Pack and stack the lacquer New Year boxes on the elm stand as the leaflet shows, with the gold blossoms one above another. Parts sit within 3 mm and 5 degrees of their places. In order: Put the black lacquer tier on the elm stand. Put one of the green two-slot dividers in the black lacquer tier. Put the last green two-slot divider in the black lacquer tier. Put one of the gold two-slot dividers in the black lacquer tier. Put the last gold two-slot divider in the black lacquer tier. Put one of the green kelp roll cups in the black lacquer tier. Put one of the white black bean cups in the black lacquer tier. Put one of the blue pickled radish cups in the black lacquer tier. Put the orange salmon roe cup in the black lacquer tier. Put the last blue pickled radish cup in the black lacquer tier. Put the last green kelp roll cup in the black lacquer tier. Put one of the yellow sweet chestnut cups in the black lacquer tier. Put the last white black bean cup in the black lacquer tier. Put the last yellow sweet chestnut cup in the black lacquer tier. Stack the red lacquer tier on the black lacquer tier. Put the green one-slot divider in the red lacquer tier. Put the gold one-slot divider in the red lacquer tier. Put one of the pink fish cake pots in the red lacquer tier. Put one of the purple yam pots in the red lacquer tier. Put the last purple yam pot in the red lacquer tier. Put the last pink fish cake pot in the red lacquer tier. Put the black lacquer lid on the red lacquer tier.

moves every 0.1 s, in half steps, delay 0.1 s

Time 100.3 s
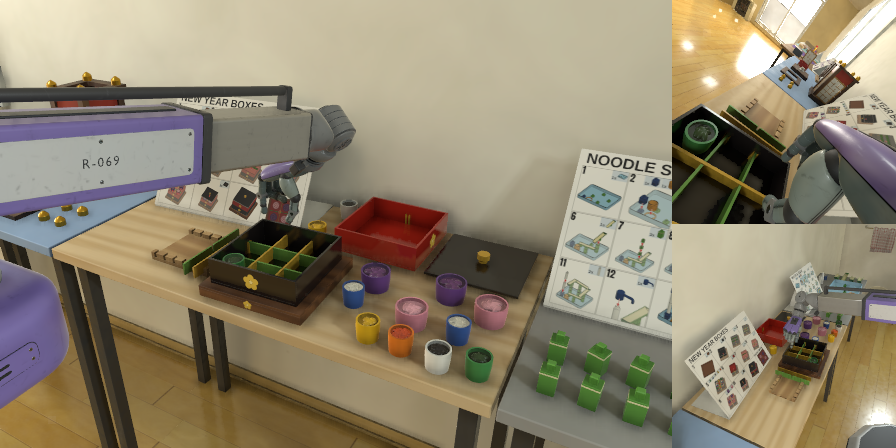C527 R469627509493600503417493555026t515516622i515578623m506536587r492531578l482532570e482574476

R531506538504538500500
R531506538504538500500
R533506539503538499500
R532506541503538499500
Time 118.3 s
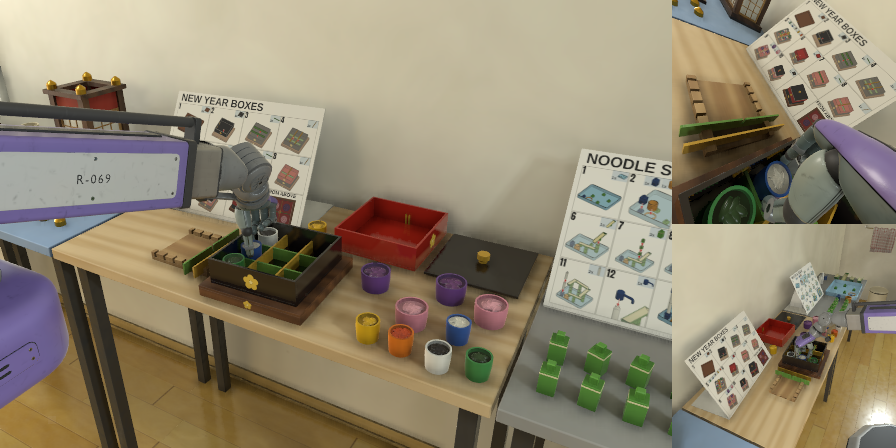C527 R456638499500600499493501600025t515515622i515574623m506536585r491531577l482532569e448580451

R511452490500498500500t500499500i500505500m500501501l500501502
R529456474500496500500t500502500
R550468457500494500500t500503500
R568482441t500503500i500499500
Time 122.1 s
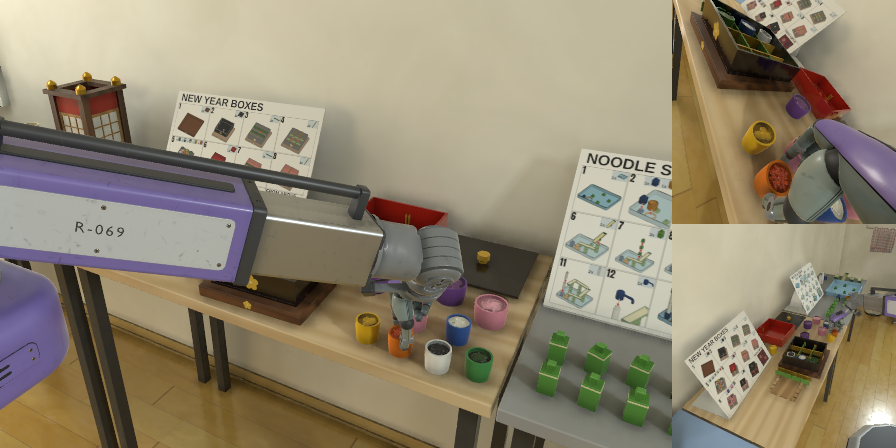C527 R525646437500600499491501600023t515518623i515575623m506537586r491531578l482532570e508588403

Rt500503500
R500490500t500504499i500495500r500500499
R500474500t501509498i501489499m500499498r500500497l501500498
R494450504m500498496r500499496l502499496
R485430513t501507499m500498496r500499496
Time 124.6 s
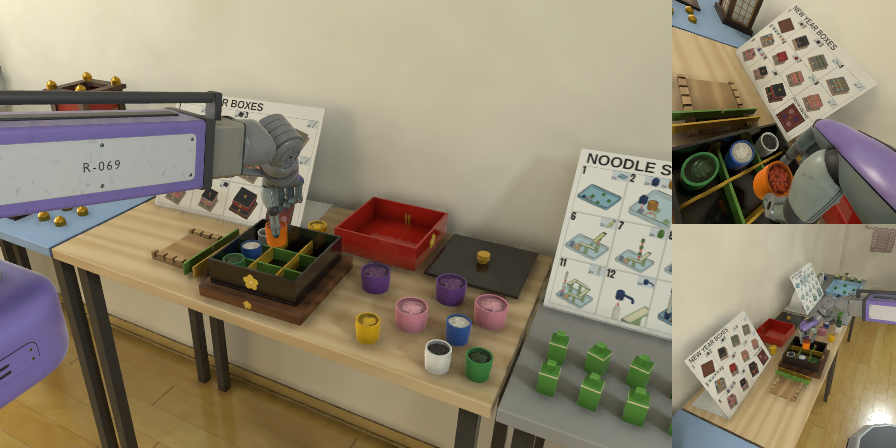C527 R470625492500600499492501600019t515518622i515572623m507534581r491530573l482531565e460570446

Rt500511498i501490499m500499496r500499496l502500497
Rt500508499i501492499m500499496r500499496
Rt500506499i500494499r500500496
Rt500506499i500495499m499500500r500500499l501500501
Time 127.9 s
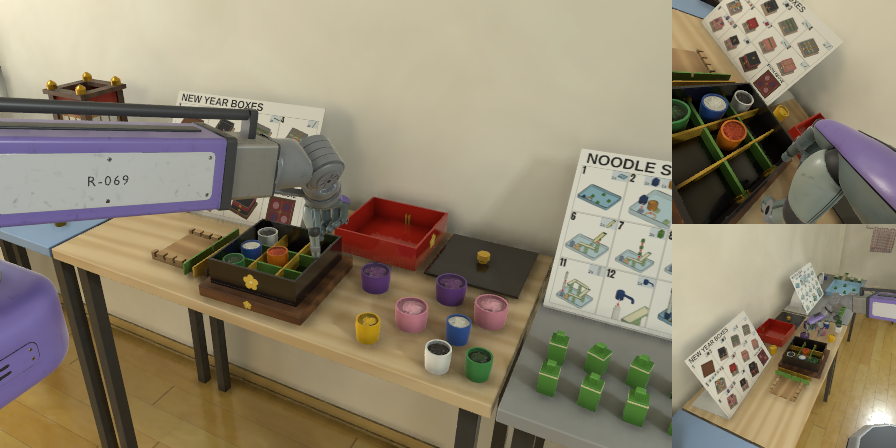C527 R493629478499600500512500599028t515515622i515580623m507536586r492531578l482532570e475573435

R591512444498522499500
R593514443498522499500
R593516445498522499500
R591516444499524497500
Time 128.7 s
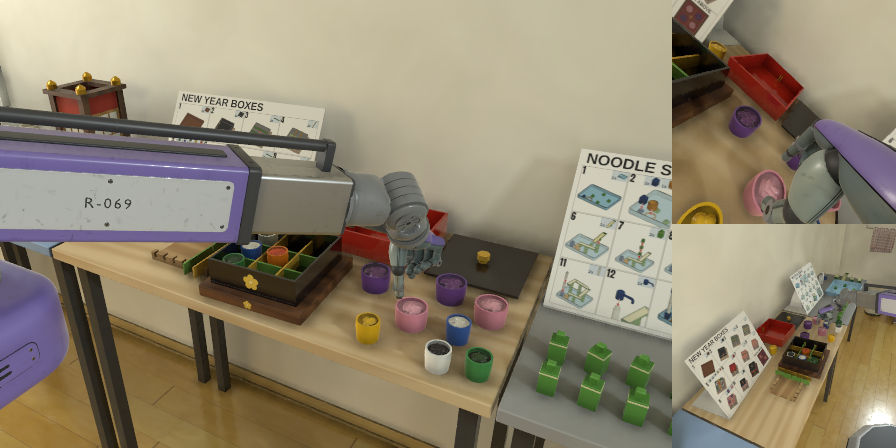C527 R531635455500600500543500590028t515515622i515580623m507536586r492531578l482532570e501579418

R578516454498520499500
R559512461499516497500
R540508474499510497500
R519504487
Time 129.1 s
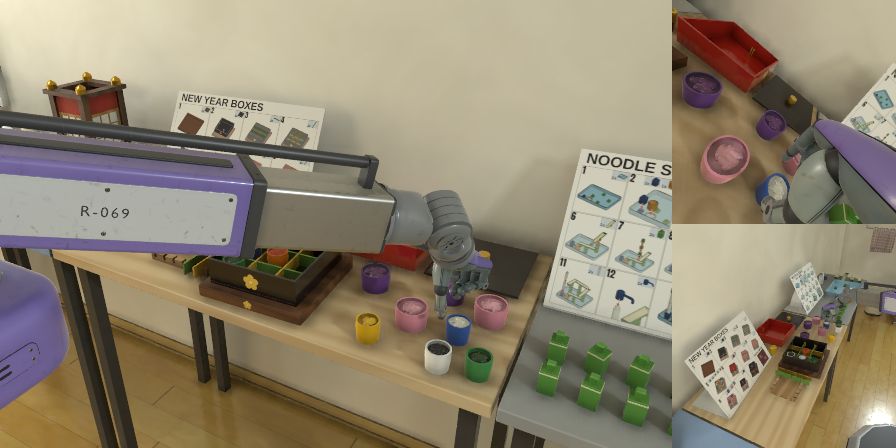C527 R547639447499600499554501584028t515515622i515580623m507536586r492531578l482532570e513582412

R507500494500502500500
R501498498
hold
hold
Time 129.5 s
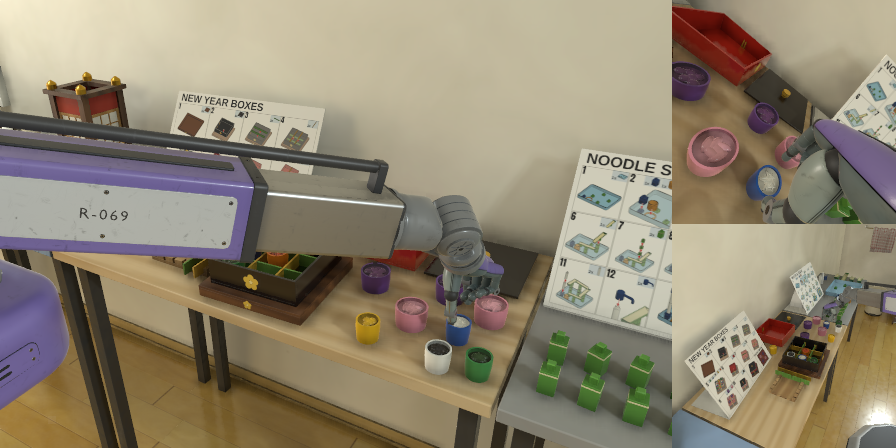C527 R551639444500600500557501582028t515515622i515580623m507536586r492531578l482532570e515583411

R500514500t500498500i500502500
R499528502
R499534502i500502500
R500528500
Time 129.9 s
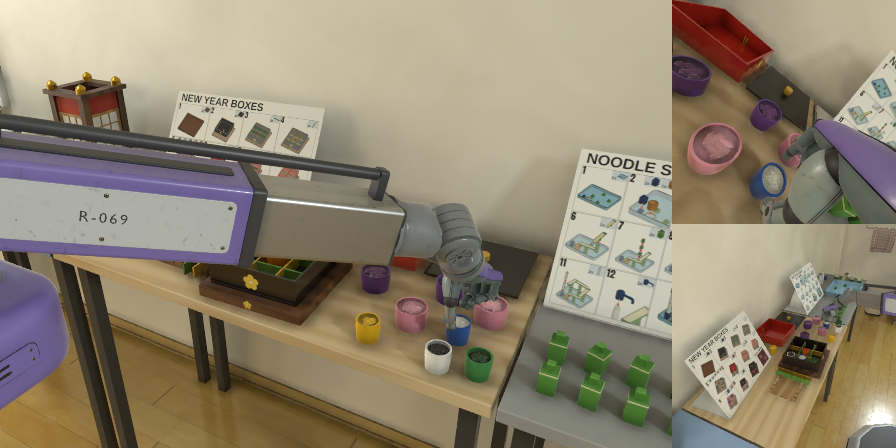C527 R551643444499600499557501582030t515514622i515581623m507536586r492531578l482532570e515585411

R498516499
hold
hold
hold
Rt500504500
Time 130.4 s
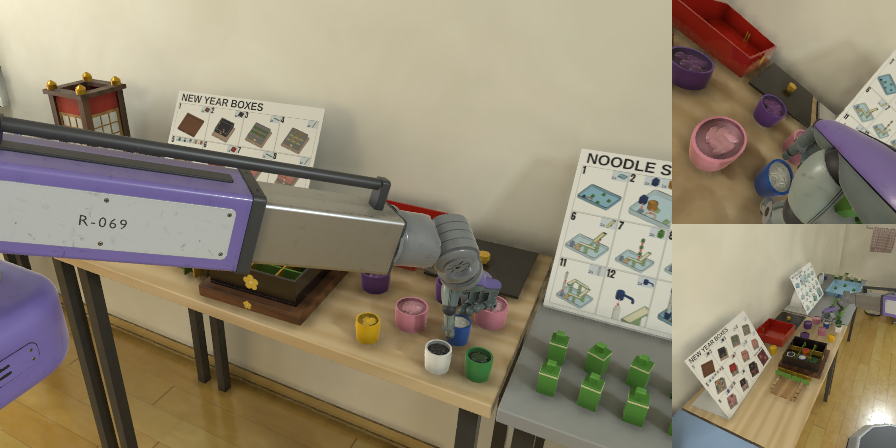C527 R551647444500600499557501582031t515513622i515582623m507536586r492531578l482532570e515589411

Rt500505500i500496500
Ri500493500
Ri500492500
Ri500499500
Ri500499500
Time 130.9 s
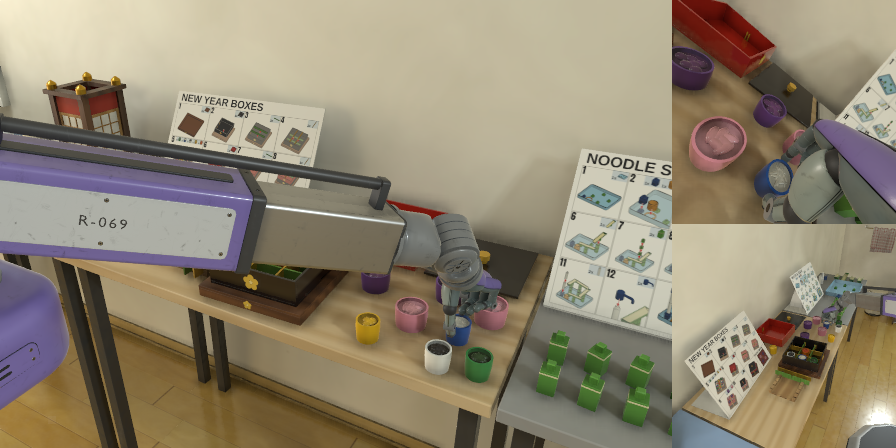C527 R551646444500600499557501582023t515517622i515576623m507536586r492531578l482532570e515589411

Rt500501500i500498500
Rt500502500
Rt500501500i500497500
Rt500506499i500491499m500500499r500500498l501500500
R498488499t500510498i501487498m500498496r500499496l501499496
R498470499t500507498i501491499
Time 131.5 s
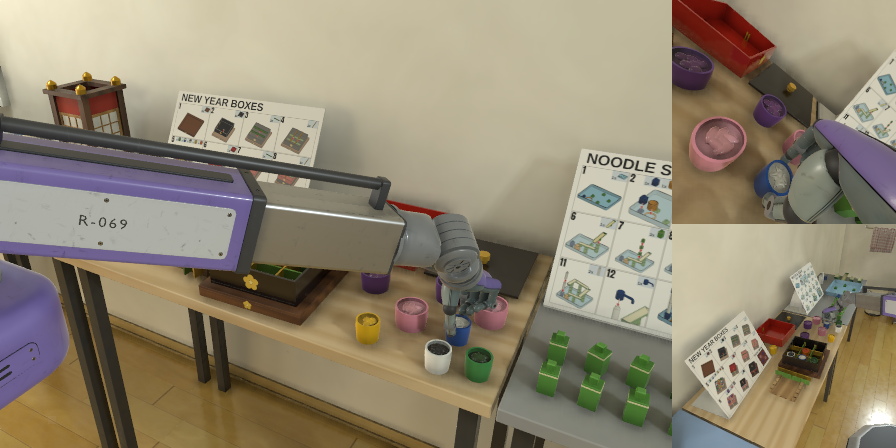C527 R551646444500600499557501582021t515519622i515573623m507536586r492531578l482532570e515589411

R489450506500502500500t500506499i501495500m500498496r500499496l501499496
R473434516500504500500t501510498i501492499m500498496r500499496l501499496
R451432531500508500500i501490498m500498496r500499496l501500496
R430442543500512500500t501507499i501493499m500499496r500499496l501500496
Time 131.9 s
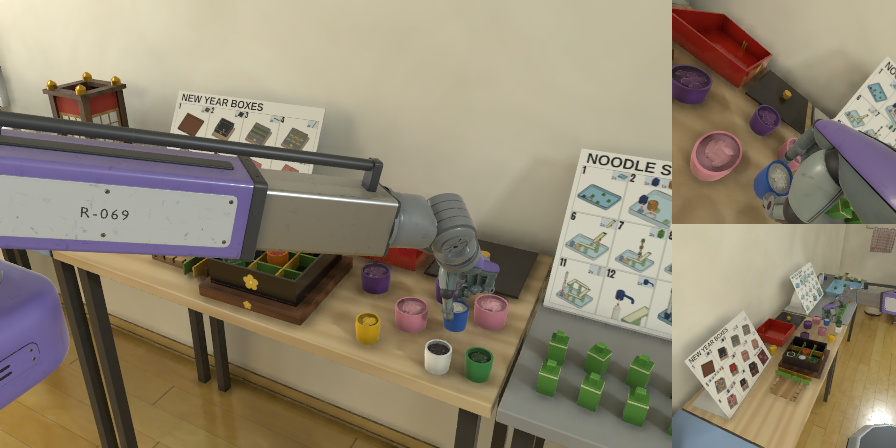C527 R549639445500600499558501581019t515519622i515572623m507534582r492530574l483531565e512581413

R415456552500514500500t500505499i500495499m500499497r500499496
R409468556500516500500t501509498i501492499m500500497r500500496
R406476558500516500500t500512497i501488498m500500497r500500496l500500498
R404482558500516500500t501513497m500500497r500500496l500500498
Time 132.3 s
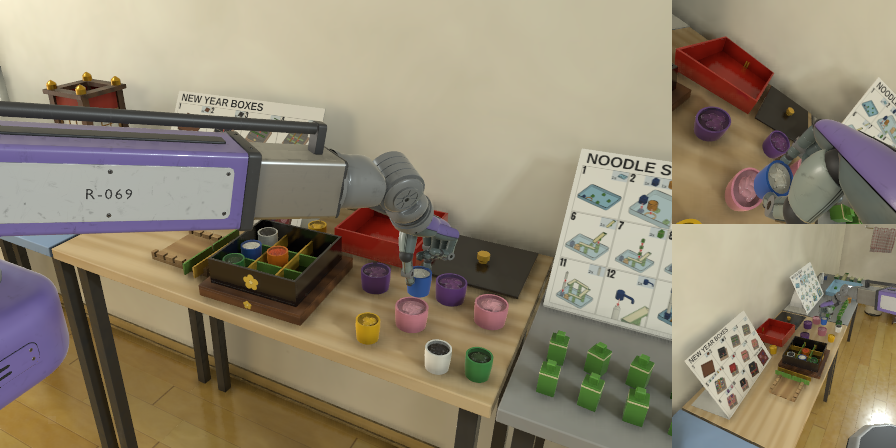C527 R534628454500600499565501576018t515519622i515572623m507532578r492529570l483531561e495572421

R403488559500516500500i501487498m500500496r500500496l500500498
R403490559500516500500r500500496
R403492559500516500500m500500497l501500499
R404494558502516501500
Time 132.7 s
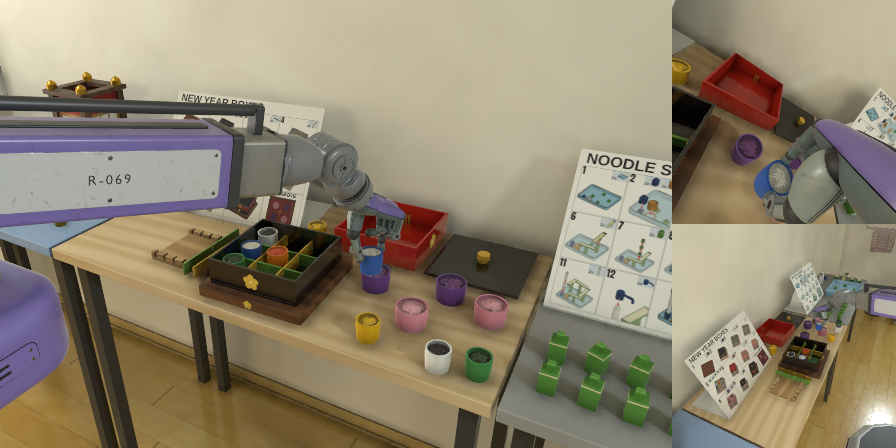C527 R515625467500600499574500568017t515520622i515571623m507532574r492529566l483531558e474570432

R406496558501516503500t500512498m500500497
R409498556501514503500
R424500547500512500500
R446504533500508500500
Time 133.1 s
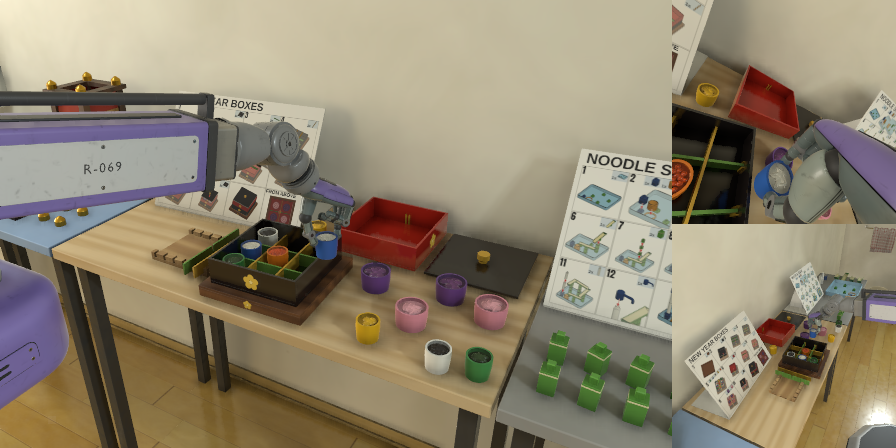C527 R492624480500600499582501558017t515519622i515571623m507532570r492529565l483531557e456569443

R468504518501506503500
R485502509t500511498i502489499r499500498
hold
Rt501510498
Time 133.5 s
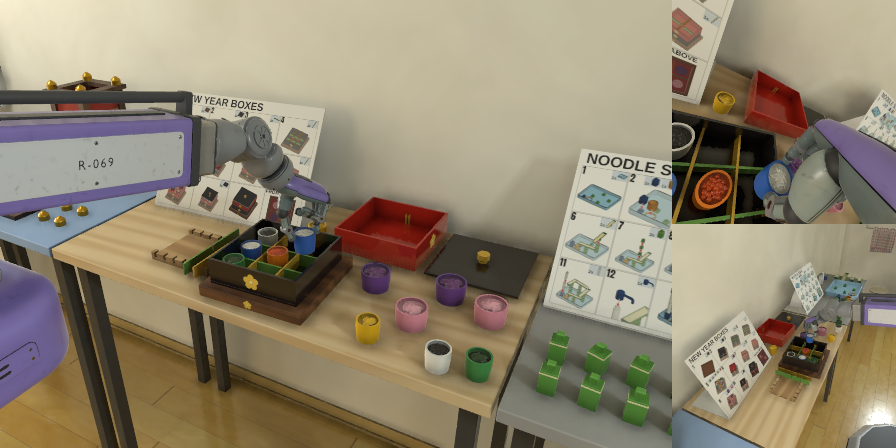C527 R484625485500600499584501554018t515519622i515571623m507532570r492529565l483531557e449570447

Rt501507499i501491499m500500501
Rt501505499i501494499m500500502r500501499l500500502
Rt500504499i500495499m500501505r500501501l501500504
R501510498t500503500i500497500m500501506r500501504l501500506
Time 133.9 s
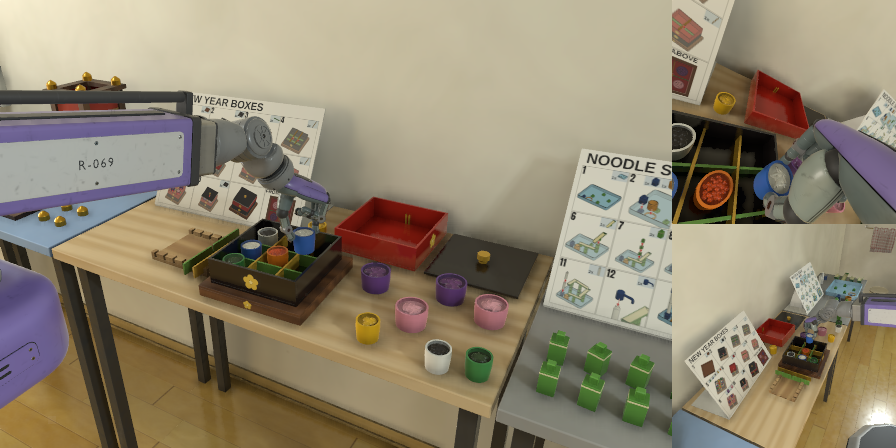C527 R484625485499600499584501554018t515519622i515571623m507532570r492529564l483531557e449570447

R501528498503500499500t500505499i500496499m499501507r499501505l501501506
R501542498503500497500t501510498i501490499m499501504r499500502
R499550497t501508499i501491499m500500499r500500497l501500500
R498548499t501509498i501491499m500500497l501500498
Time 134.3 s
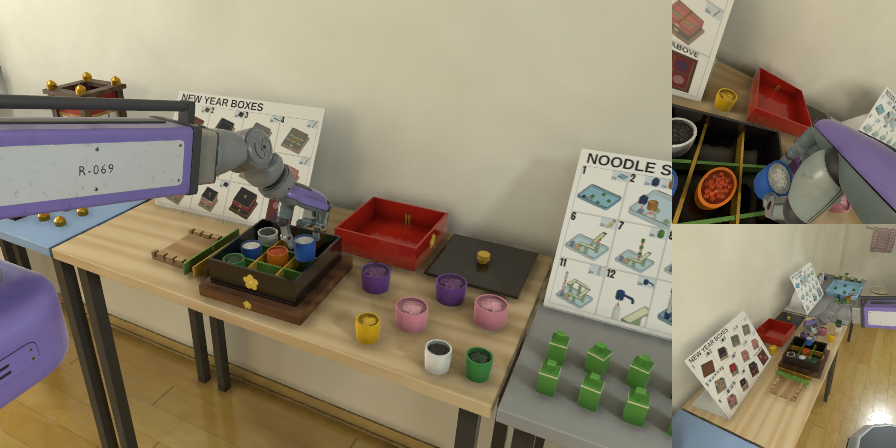C527 R484630485500600501584499554019t515519622i515572623m506533578r492530570l483531562e449574447

R500542500m500499496l501500497
R501528498t500506499i501493499r500500496
Rt500505499i500495499m500500499r499500498l500500501
Rt500504500i500496500m500500502r499500500l500500503
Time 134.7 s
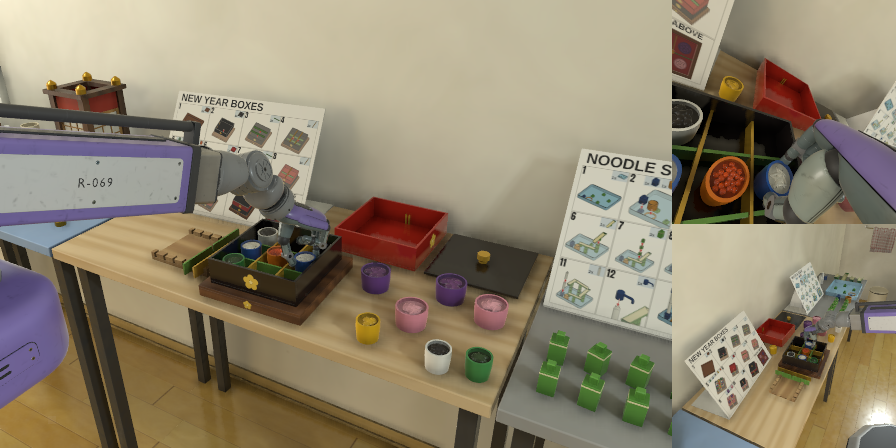C527 R484639485501600501584499554018t515519622i515571623m507533574r492529567l483531559e449582447

Rt500508499i500492499
Rt500512498i501487498m501500500r500500499l501500501
R500502500500502500500t500506499i501494499m500500499
R500500500500504500500t500499500i500501500r500500499l500500499
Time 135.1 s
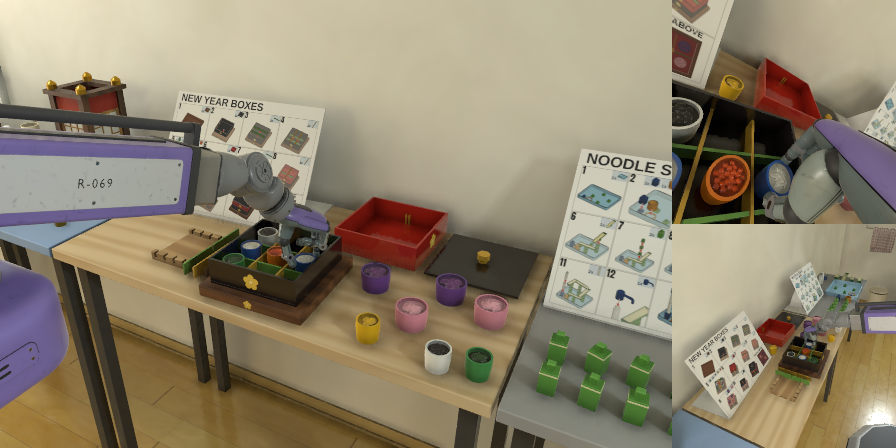C527 R484639485501600501584499554018t515519622i515571623m507533575r492529568l482531560e449582447

R501500498500504500500
R501500498500506500500t501499500i500501500
Rt500499500i500501500
R499496497t500498500i500502500
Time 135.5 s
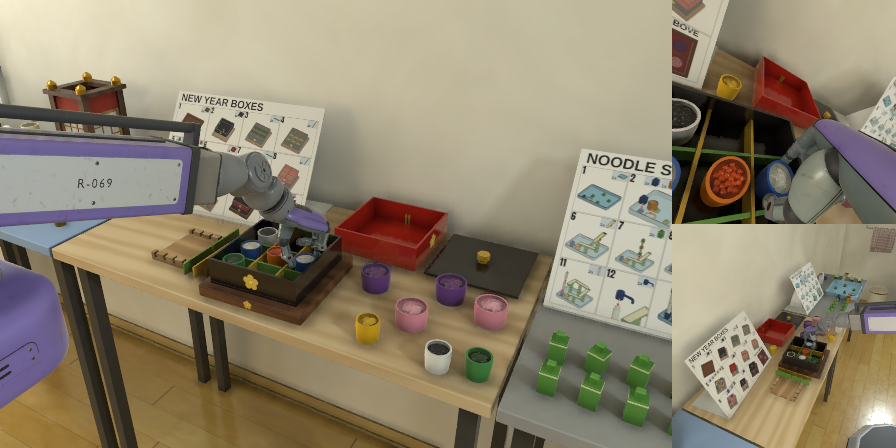C527 R484640485501600501586499551020t515518622i515573623m507533574r492529567l482531559e448582448

R497488497t500495500i500506500m500500501l500500501
R499474497t500496500i500506500m500500505r500500504l500501506
R502462496t500499500m500500506r500501507l500501505
R509458491m500500506r500501507l500501508
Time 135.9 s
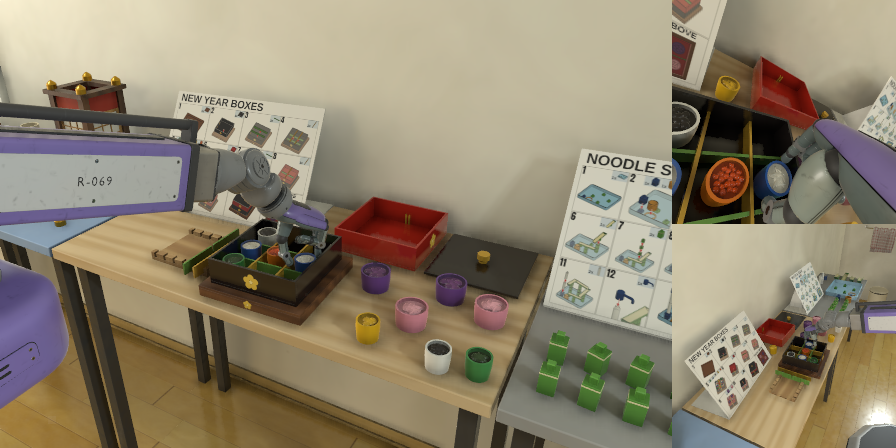C527 R484637485501600501586499550027t515514622i515578623m507533576r492529568l482531561e448580448

R526466477501500498500m500501503r499501506
R548476458502498496500m500501503r499501504l500501505
R566486442m500501503
R577494432502500496500m500501503
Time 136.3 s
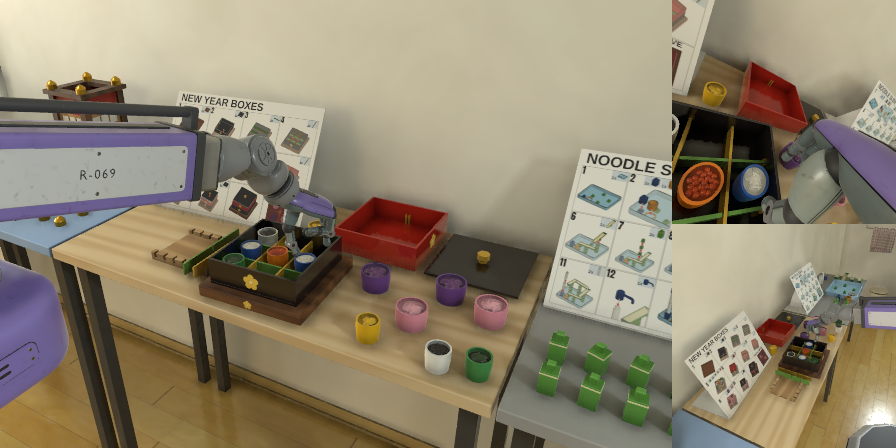C527 R489630480502600501586498551027t515515622i515580623m507533581r491531577l482532569e451574443

R582500425502502496500m500501503
R580504424502504496500l501500501
R580506424502504495500m499501502
R580508424502504495500m499502501
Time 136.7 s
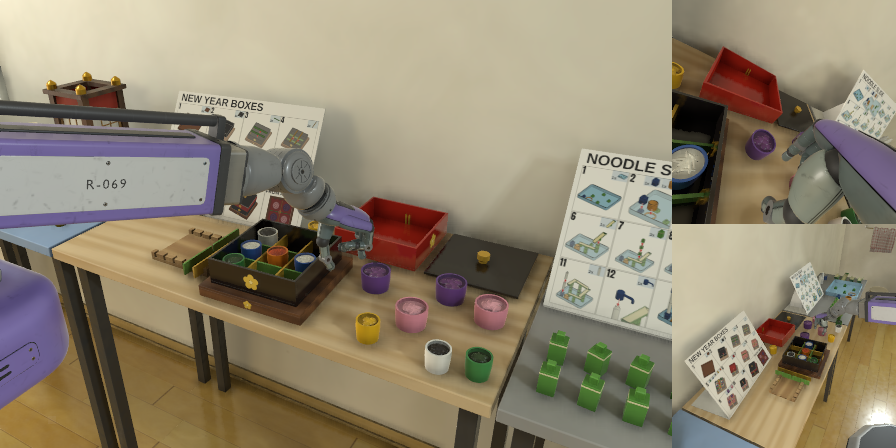C527 R506630466503600503586496550027t515515622i515580623m507534585r491531578l482532570e464575431

R580510424501504494500
R582510425500506496500m500501501
R580512424500506496500m500501501
R580512424500506496500
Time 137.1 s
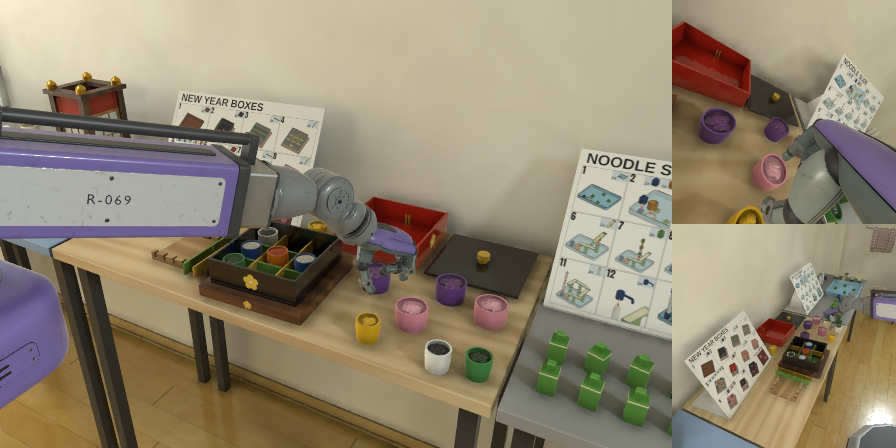C527 R523632450506600504588493548028t515515622i515580623m506536586r491531578l482532570e476577419

R580512424501504494500
R579514426502504495500
R579516428502504496500
R575518431500506496500
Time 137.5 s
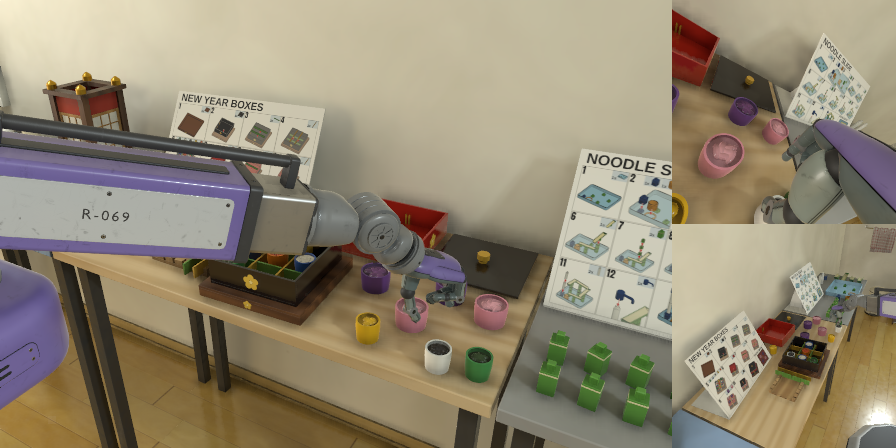C527 R538635437509599505589490545029t515515622i515580623m506536587r491531578l482532570e490581407

R561518442
R540518459500504496500
R523512478
R509506491
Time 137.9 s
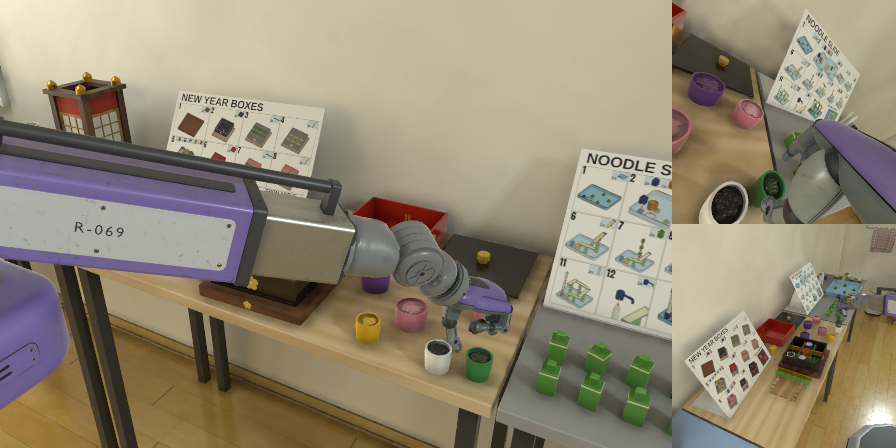C527 R552639424511599505590488543029t515515622i515580623m506536587r491531578l482532570e501585399

R502502496
hold
hold
hold
R499514502t500498500i500502500
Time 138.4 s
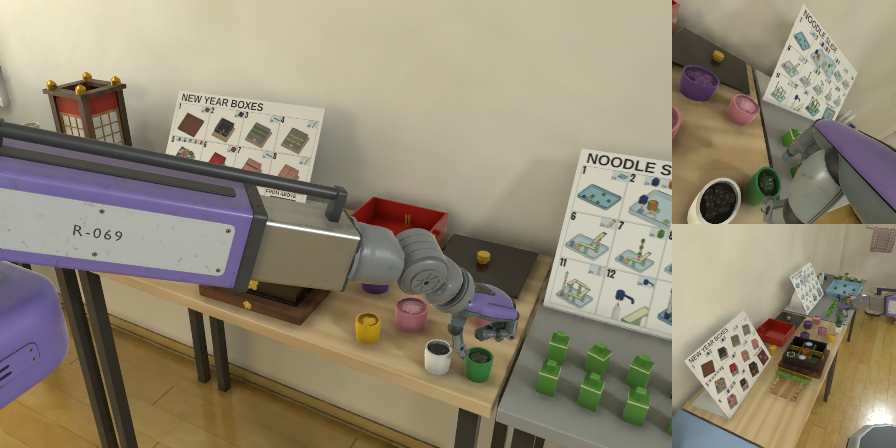C527 R554640422512599505590487542029t515515622i515580623m506536587r491531578l482532570e502586398

R499528502
R499532502
R498526499
R498518499
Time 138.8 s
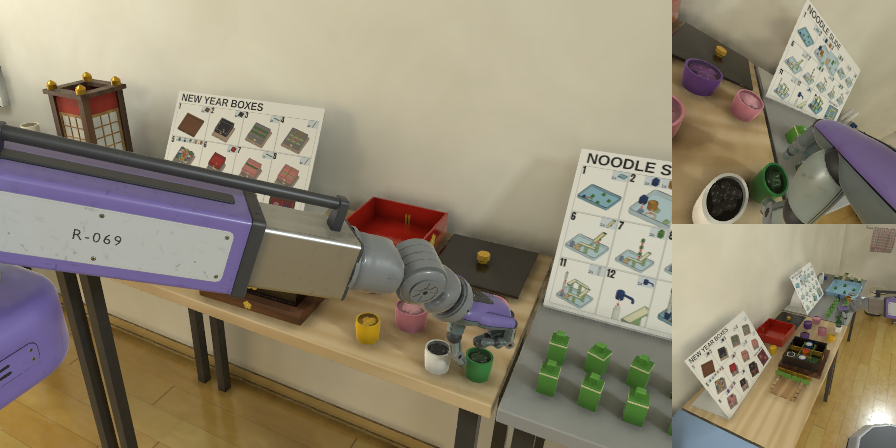C527 R554645422513599505590487542031t515513622i515582623m506536587r491531578l482532570e502590398

hold
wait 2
Rt500503500i500497500
Rt500505500i500495500
Rt500504500
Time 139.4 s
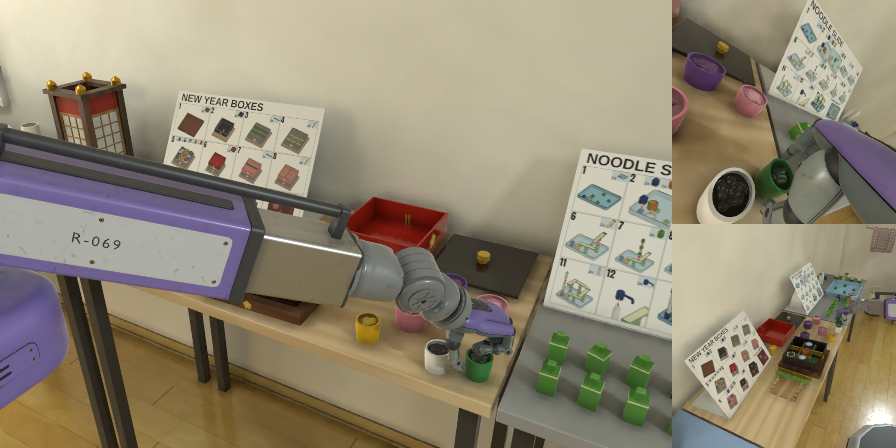C527 R554647422512599505590487542031t515513622i515582623m506536587r491531578l482532570e502592398

Ri500496500
Rt500501500i500495500
Rt500501500
Rt500502500
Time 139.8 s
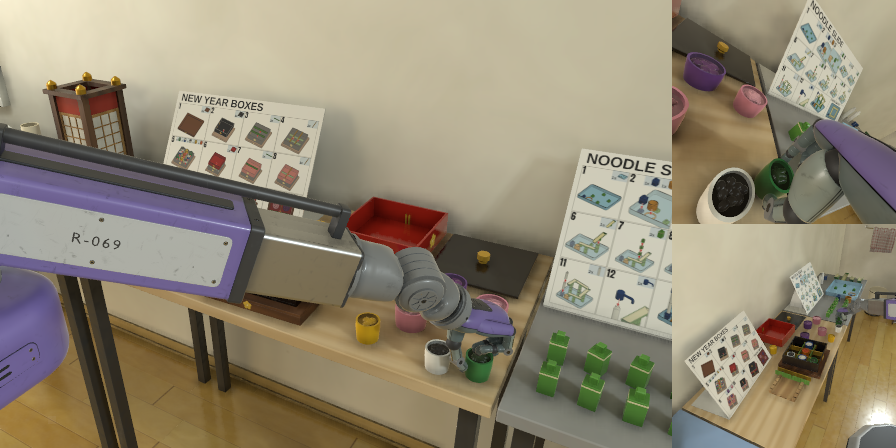C527 R554647422512599505590487542023t515517622i515575623m506536587r491531578l482532570e502592398

Rt500503500
Rt500504500
Rt500503500i500496500
Rt501507499i501490499m500499497r500499497l501500498
Rt501511497i501486498m500498496r501499496l502499496
R498488499t501508498i501490499m500498496r501499496
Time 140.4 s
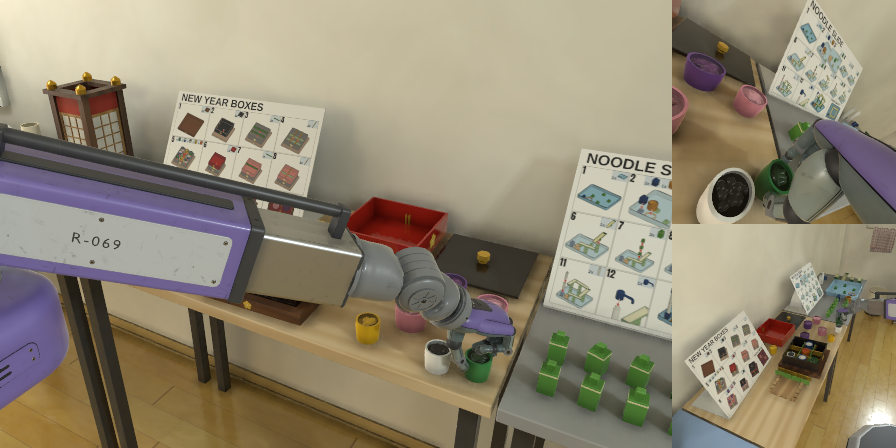C527 R554647422512599505590487542020t515519622i516572623m506536585r491531577l482532569e502592398

R498468499t500506498i500494499m500498496r500499496l502499496
R495446506t500506499m501498496r500499496l501499496
R487428514t500505499i500496499m501499496r500499496
R474422532t501508499i501494500m500499496r500499496l500500498
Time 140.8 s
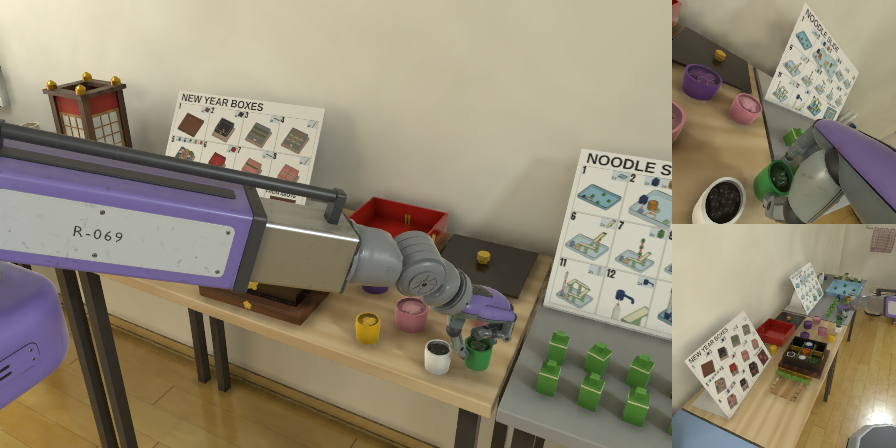C527 R553639423513599505590487542019t515519622i515571623m507534581r492530573l483530563e501587398

R456432553500502500500t501512498i501490499m500499496r500499496l501500498
R442450570m500499496r500499496l501500498
R433466582500502500500i501488498m500499496r500499496l501500498
R428478586502504501500t500509499i501492499m500499496r500500496
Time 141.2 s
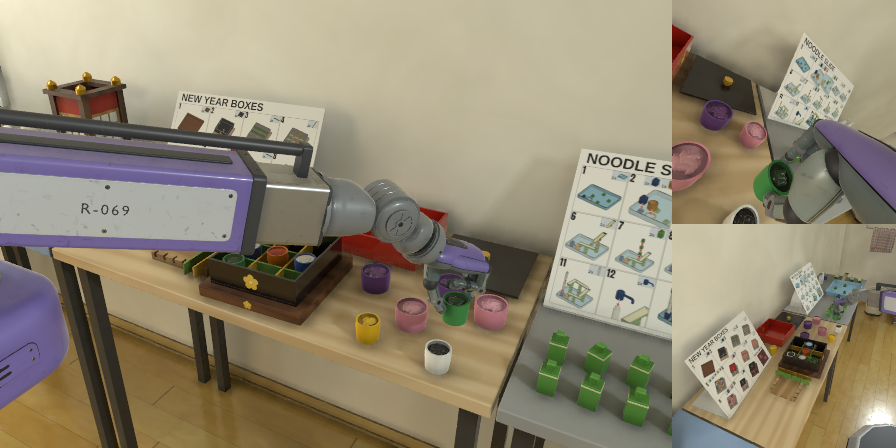C527 R544627434513599504590487541018t515519622i515571623m507533576r492528569l484530560e493576406

R427484588t500507499i501494499m500500498r500501498l500501500
R427490588500502500500t500506499i501496499m500501502l500501502
R427494590500502500500t500505499i500496500m500501504r499501501l500501504
R427496588t500507499i500494500m500501505r499501503l500501505
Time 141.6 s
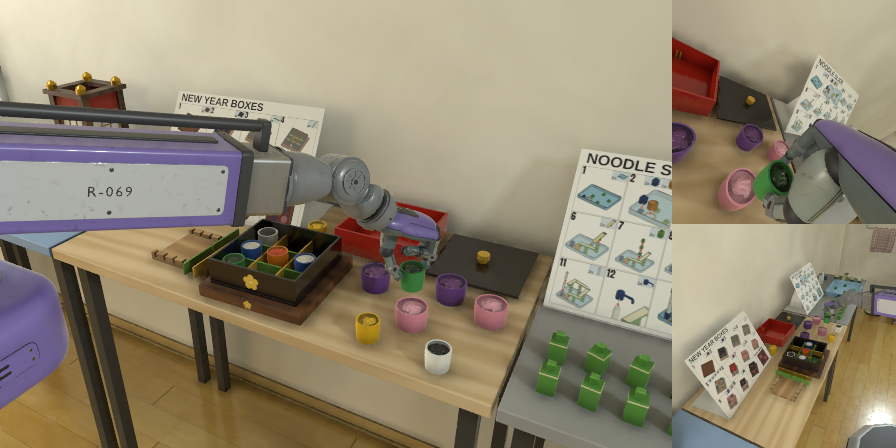C527 R529624453513599504591486538018t515519622i515571623m507533574r492529568l483531560e479573421

R427496588502504501500t501512498i501489499m500501502r500500501l500500503
R427498588t501510498m500500498r500500497l501500499
R427498588501502503500t501508499i501492499
R427500588501502503500t500506499i500494499m500500499l501500500
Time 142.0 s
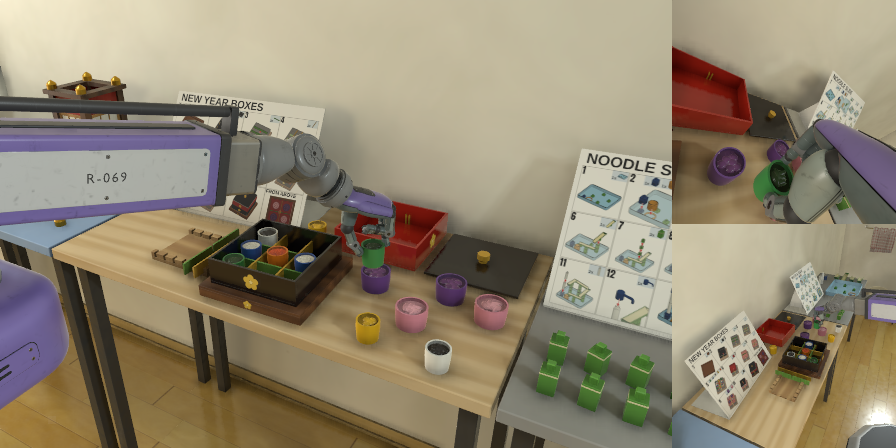C527 R513624471513599504592486536018t515519622i515571623m507533576r492529569l483531561e467572437

R427500588500504500500t500505499i500496499m500500502r499500500l500500502
R428502586t500505499m500501504r500500502l500500504
R433504582502502501500t500504499i501497500m500501504r500500503l500501505
R444506567t500508499i501494500
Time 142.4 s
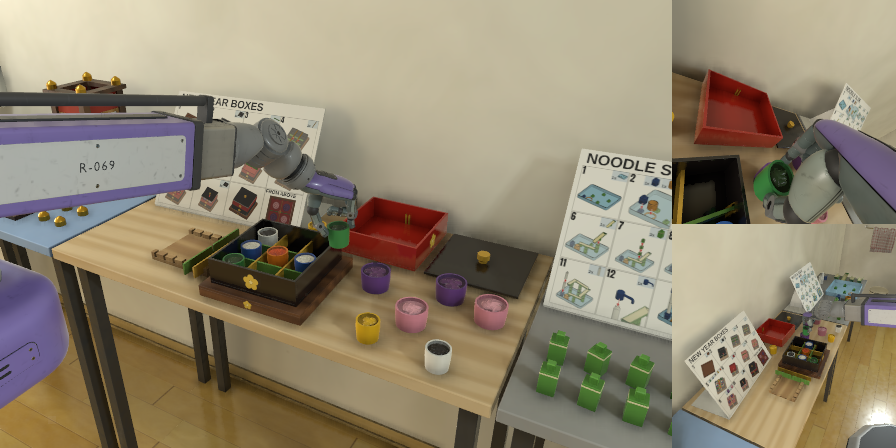C527 R498624490514599504593486534019t515519622i515571623m507534578r492529571l483531562e454573453

R459508547t501513498i502488499m499500500r500500498l501500501
R477506527499500502500t500512498m500499496r500499496l501500497
R491502511t501508498i501491499l501500496
R497500503t500507499i500493499m500499496r500500496l501500498
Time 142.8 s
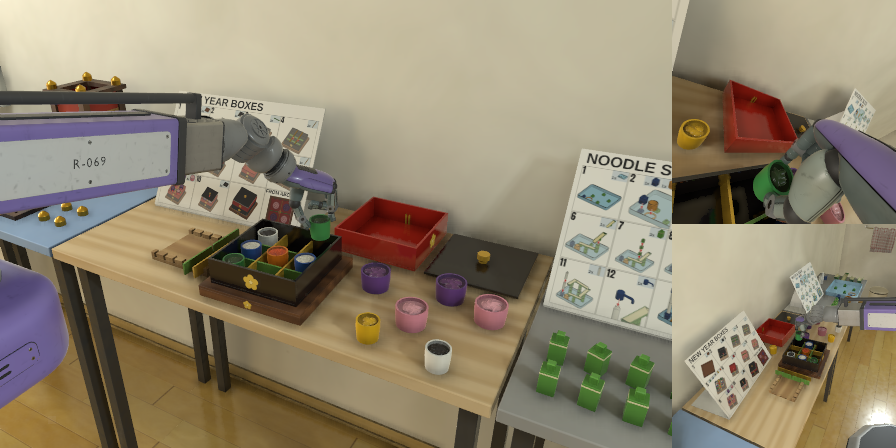C527 R491626499513599503593487533018t515519622i516571623m507534577r492529570l483531562e448574463

R499500497502500501500t501506499i500495499m500499500r500501498l501500501
Rt501505499i500496499m500500502r500501501l500500503
Ri500497500m500501504r499501502l500500504
Rt500504499m500501504r499500503l500501504
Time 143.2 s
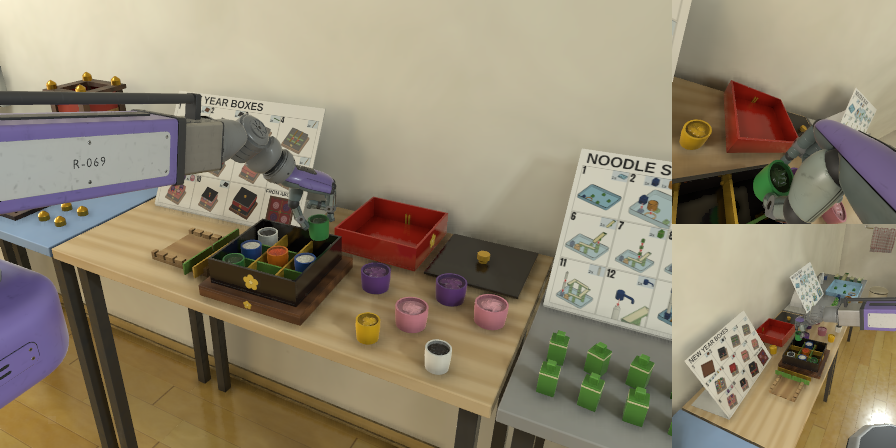C527 R490626499513599504593487533019t515519622i515571623m507533577r492530570l483531562e447574463

Rt500509498i501492499
R501500498t500507499i501492499m499500500r500500499l501500501
R501516498497500501500t500505499i500494499m500500499
R503536499497500503500i500496500m500501500r500500499
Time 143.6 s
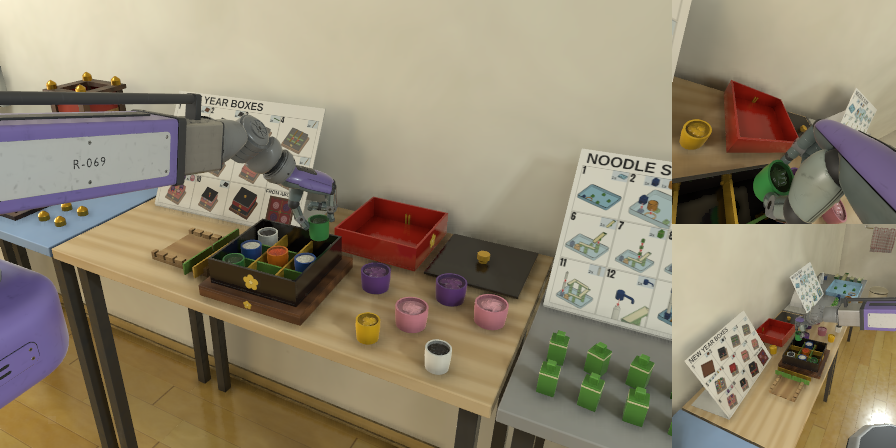C527 R491626499513599504593487533019t515519622i515571623m506534580r492530572l483531564e447574463

R503548499497500503500t500504500m500500501l500500502
R503548499498500504500t501505500
R501542498t500504500m500500502r500500501
R501534498l501501502
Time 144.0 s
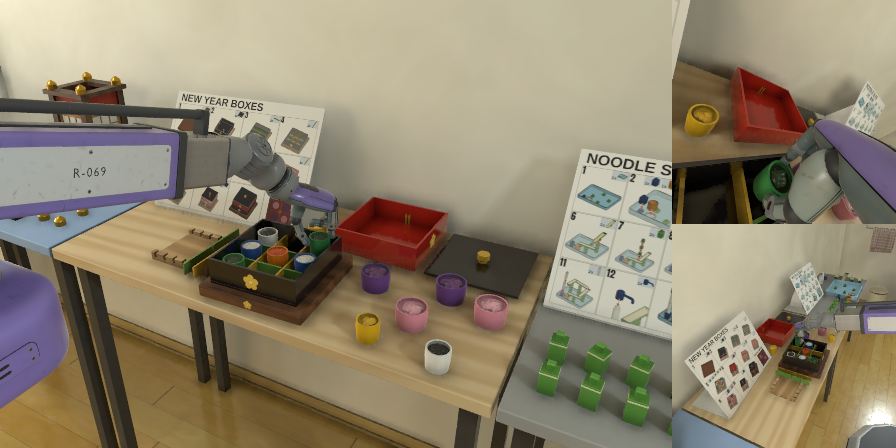C527 R491635499511599502594489533019t515518622i515571623m507534580r492530572l482531565e449581464

R499520497t500504499i501497500m500501502
Rr500501501l501501502
Ri500498500m500501502
Rr500500501l500500502
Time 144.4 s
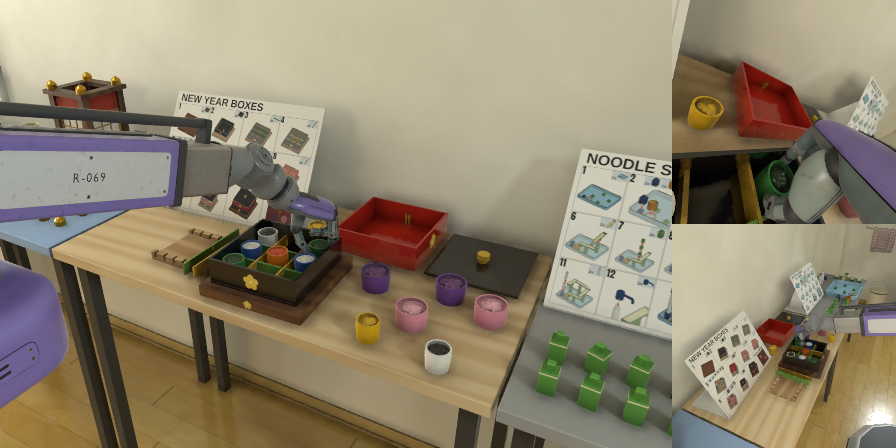C527 R491640499510599502594490533020t515518622i515571623m507535582r492530574l483531566e449585464

Rt500503500i500498500
R501500498500502500500t500501500i500499500m500500499l500501500
R501500498500506500500t500499500i501500500r500500499l500500499
R500500500500506500500i500501500
R500500500500506500500t500499500
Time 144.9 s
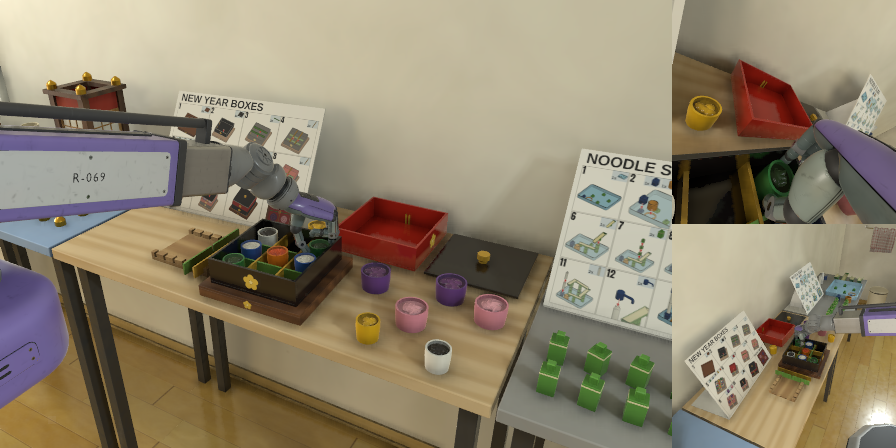C527 R491640499510599502595490531021t514517622i515572623m507535583r492531575l482532567e449585465

R499498497t500499500i500501500
R497494497t500497500i500503500
R497482497t500495500i500506500m500500501r500500501l500500501
R498468499t501497500i500506500m500501503r500500502l500501502
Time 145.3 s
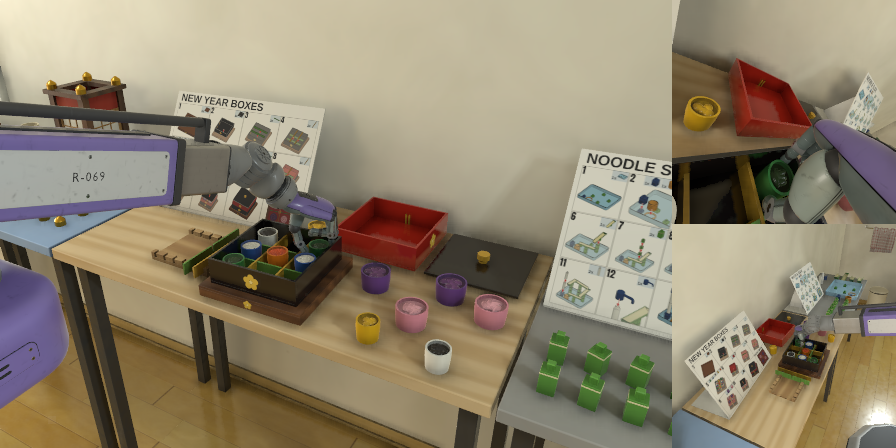C527 R490640499510599501595490529024t514515622i515575623m507535583r492531575l482531566e448585465

R499456502t501499500
R501454507t501501500r499501502l500501503
R501460527499502502500t500502500m499500502
R500470548498506504500t500503500i500499500
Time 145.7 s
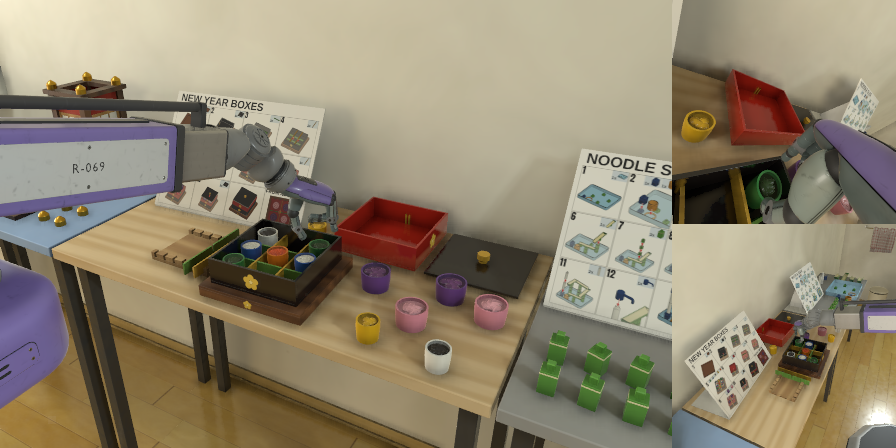C527 R490631500510599501595490529029t515514622i515579623m507536585r491531577l482532569e448579466

R498484574499510506500
R497498591500514509500
R497508599500516509500
R496516597500518509500
